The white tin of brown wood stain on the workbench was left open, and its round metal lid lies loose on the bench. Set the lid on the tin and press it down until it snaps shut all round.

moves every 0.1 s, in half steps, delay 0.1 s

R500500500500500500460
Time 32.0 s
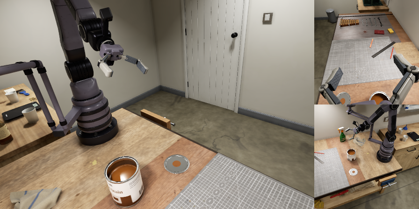C528 R481534357555546430432476430092

R508512499500500503460
R521532496500498510460
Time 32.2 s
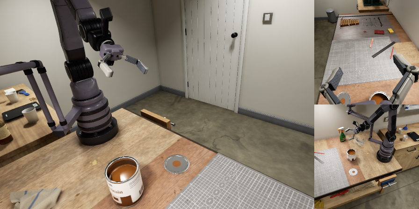C528 R482535356555546430432476430086

R535558494501496518460
R548578493501494526460
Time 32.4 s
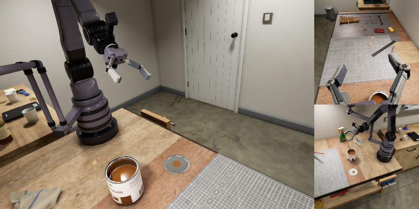C528 R485541356553550431435472430070

R550592497501492528460
R548598503501492531460
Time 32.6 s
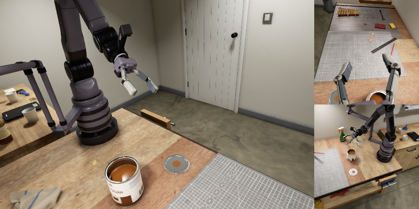C528 R490550355549555433440466428052

R541598509503492532460
R536600515503492532460
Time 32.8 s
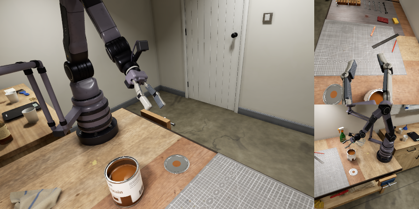C528 R495560356544561434446459426033

R531602521505492534467
R528602526505492534500
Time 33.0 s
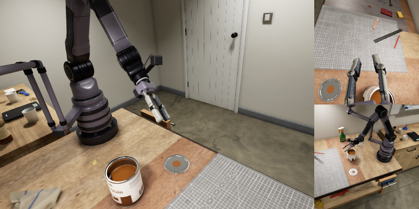C528 R498571358538567436453454424015

R521598531505490534500
R516600535506488535500
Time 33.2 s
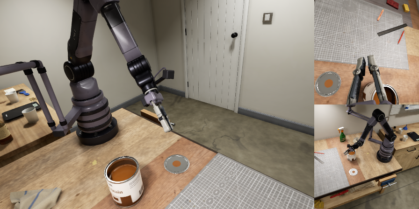C528 R500581362532572438462450422000

R509598537508488536500
R504594541508488536500
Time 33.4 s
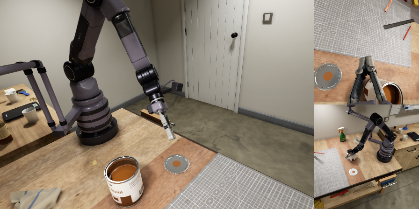C528 R502592365524577441471448420000

R501592546508488536500
R497590548507488533500
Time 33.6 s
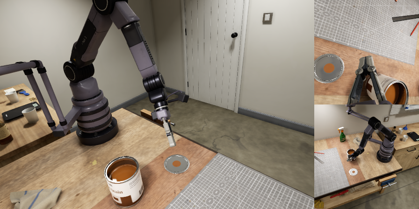C528 R502601370516581444482447417000

R492590547509488534500
R489586544509488534500
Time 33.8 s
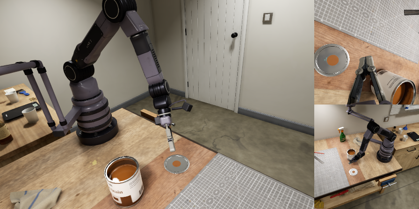C528 R501611375508584447492448415000

R492582534508490526500
R494578521
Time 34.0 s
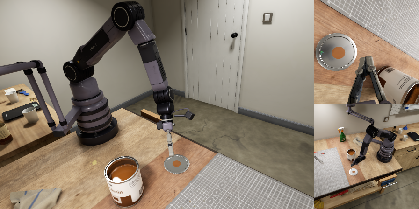C528 R500620379501586450501450414000

R497564508
R499548502
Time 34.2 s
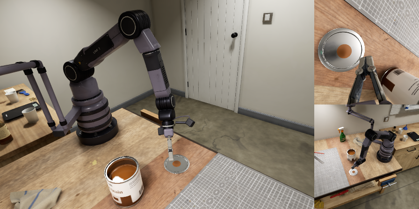C528 R499627380500587450502450413000

R500526500
hold
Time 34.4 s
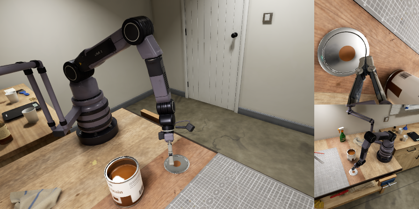C528 R499630380501587450502450413000

hold
R500500500
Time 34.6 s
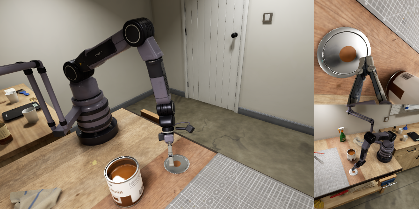C528 R499630380501587450501450413000

R504508501
R510518500
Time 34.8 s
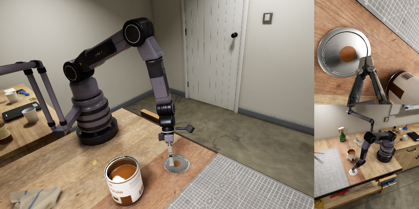C528 R500631380501587450501450413000

R511520498
R506516499
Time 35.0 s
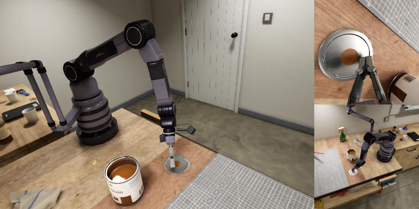C528 R501633380501587450501450413000

R505510506
R512508517
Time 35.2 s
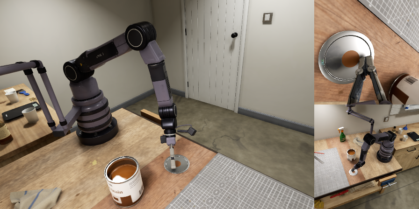C528 R501633380501586450501450414000

R521506531
R529508545
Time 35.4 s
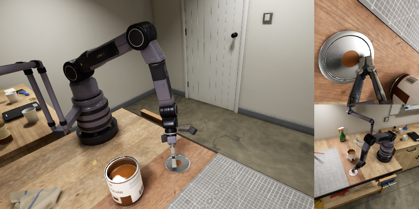C528 R503633383501586449501449414000

R534506551
R534506554
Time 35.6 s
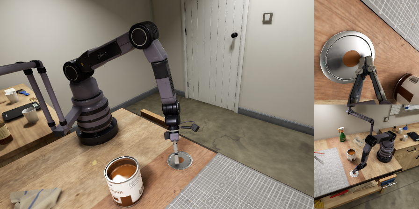C528 R506633387501586449501449414000

R534506554
R534506554
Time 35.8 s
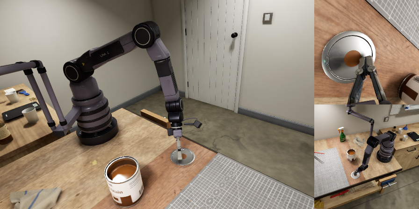C528 R510633393501586450501450414000

R534506554
R534506554
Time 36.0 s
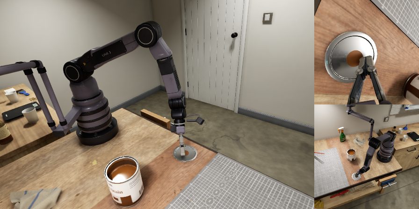C528 R513633398501586450501450414000

R534506554
R534506551
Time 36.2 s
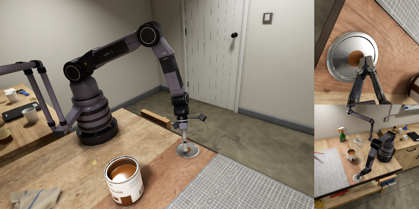C528 R517633405501586450501450414000

R529506547
R524506538
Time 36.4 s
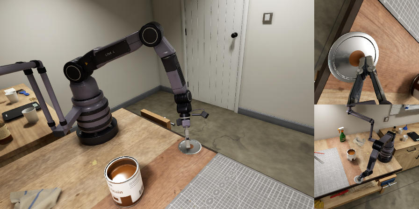C528 R519633408501586450501450414000

R515506524
hold
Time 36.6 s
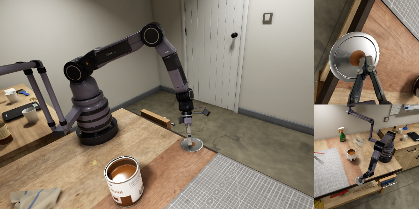C528 R521633411501587450501450413000

hold
hold
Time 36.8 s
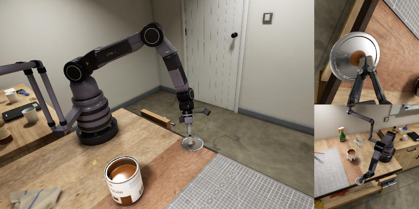C528 R521633411501587450501450413000

R500486500
R500476500
R501478498
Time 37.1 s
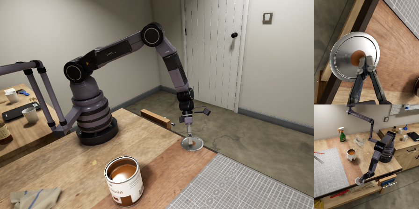C528 R521632412501587450502450413000

hold
hold
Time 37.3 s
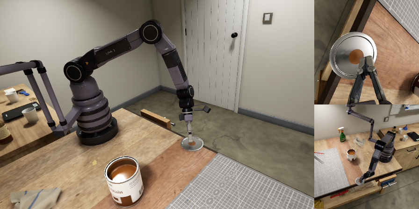C528 R521630411501587450502450413000

hold
R501498508490500500524
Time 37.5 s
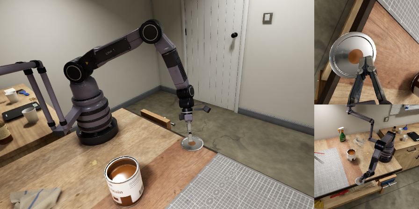C528 R521630411501587450501450413000

R504500518482500501500
R508502529473500499500
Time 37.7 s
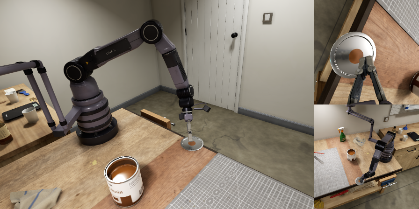C528 R522630413501584445502445416003

R509502534466502499500
R511500538463502499500
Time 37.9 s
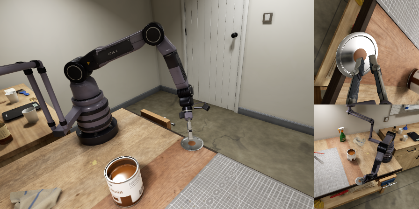C528 R522630417501576435501435424020

R510500540462500501500
R508500539462500501500
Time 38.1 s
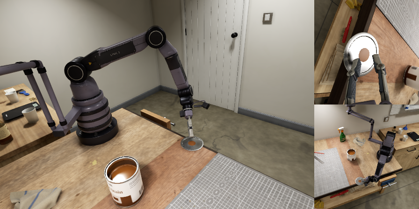C528 R523630421501567426501426433024

R509502537462500501500
R509502534460502500500
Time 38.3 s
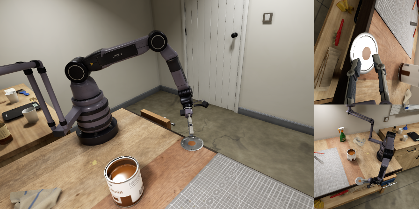C528 R524630425500556417501417444024

R507502530462502501500
R507508530462500501500
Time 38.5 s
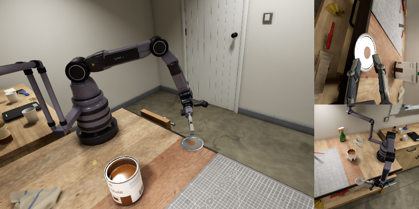C528 R525630428500544410500410456024

R508518529463500499500
R506530522464500501500
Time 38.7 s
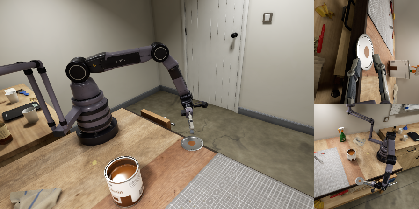C528 R526632431500531405500405469024

R501534508470500500500
R498526489480500500500
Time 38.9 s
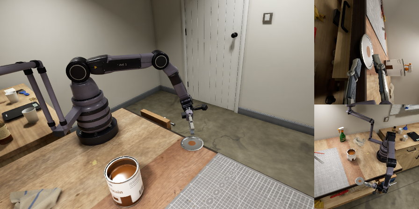C528 R526635433499520402500402480024

R499512472
R500504467
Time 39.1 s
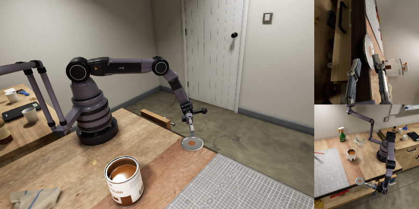C528 R526637430499517401500401483024

R499502472
R499500479
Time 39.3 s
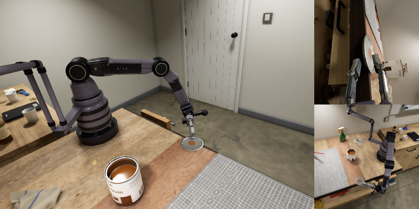C528 R526637427500517401500401483024

R501500483
R500502490
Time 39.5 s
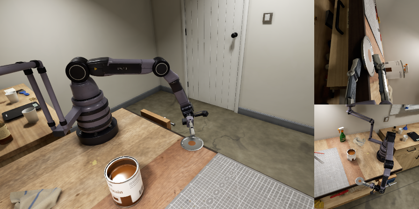C528 R526637425499517401500401483024

R500502497
hold
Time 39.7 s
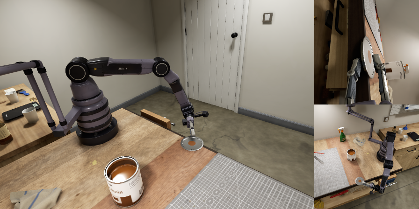C528 R526637425500517401500401483024

hold
R500500500500500500476
hold
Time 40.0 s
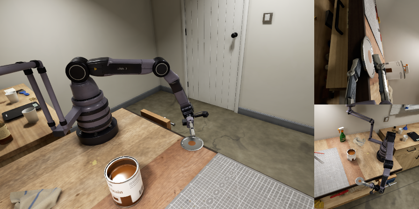C528 R526637425500517401500401483023

hold
hold
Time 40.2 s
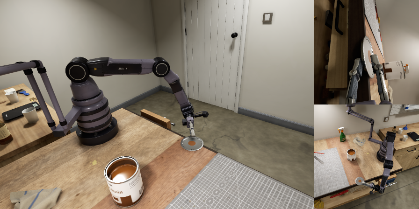C528 R526637425500517401500401483010

hold
hold
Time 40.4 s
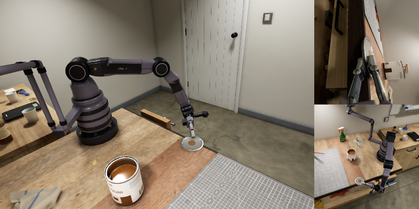C528 R526637425500516401500401484005

hold
hold
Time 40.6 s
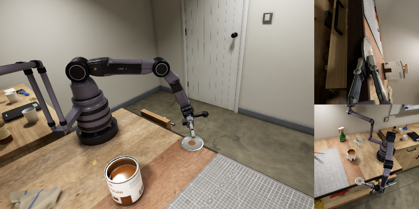C528 R526637425499516401500401484004

R498490499
R495470496
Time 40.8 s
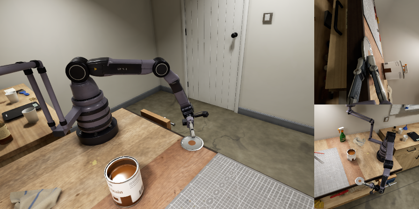C528 R526636425500515401500401485003

R484448488
R468432473
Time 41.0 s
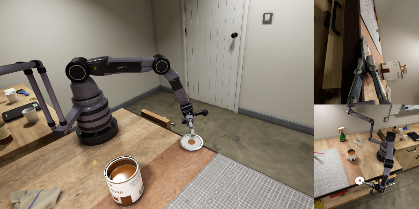C528 R524631424500517401500401483003

R450432457497504500500
R438440446494508501500
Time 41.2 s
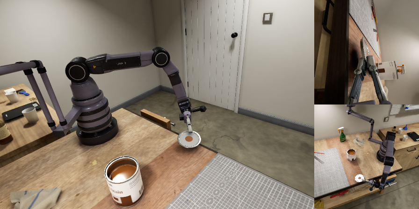C528 R520624419499516401500401484002

R432450444492508501500
R429452441493508500500
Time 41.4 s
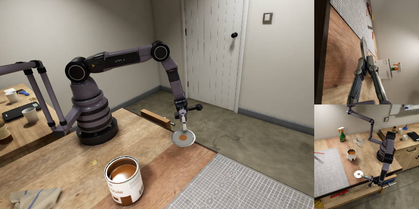C528 R513619413496514401500401486002

R429454441494508501500
R431456442494508501500
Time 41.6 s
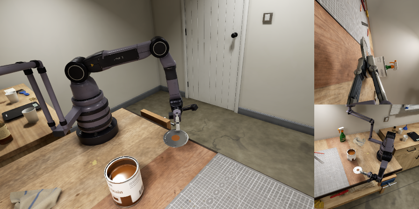C528 R506614407494512401499401488002

R428456440493508502500
R428458440492508501500
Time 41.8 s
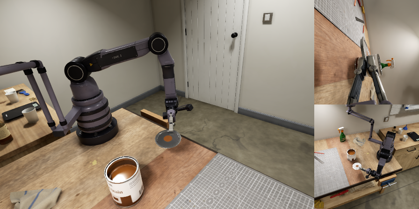C528 R496608399490509401500400491002

R429466438492508501500
R426474436493506500500
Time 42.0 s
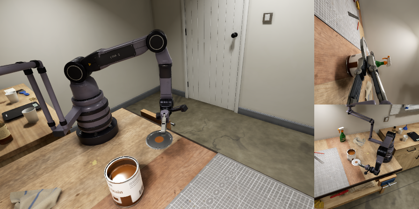C528 R489605392488506401500400494002

R423486436494506501500
R421494435494506501500
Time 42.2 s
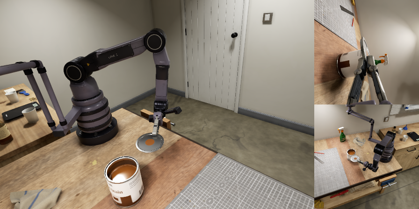C528 R483604387487505401499400495002

R426502439494506501500
R437506447494506501500
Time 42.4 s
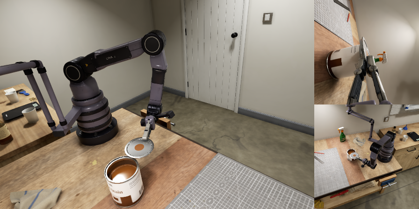C528 R473604379484502401500400498002

R450506460
R465504471497502500500
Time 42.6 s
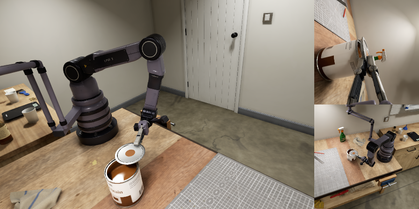C528 R470604376483501402500400499002

R478502483
R490500493
